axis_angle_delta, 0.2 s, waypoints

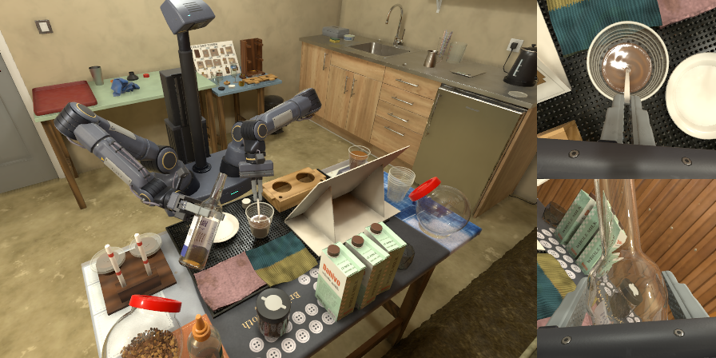R 541 -189 193, 87 49 0, 34 -62 71, 74. L 471 2 127, 34 -17 -92, -45 -89 0, 5. Base. Camera 1172 -428 782, -68 46 -58, 56 83 0

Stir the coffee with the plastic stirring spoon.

right position: 0.0 0.0 0.0; rotation: -0.84 -0.54 0.05 0.4; gripper: 6.4
left position: 1.8 -0.7 1.5; rotation: 0.45 0.88 -0.16 12.0; gripper: 0.0
base: 0.0 0.0 0.1
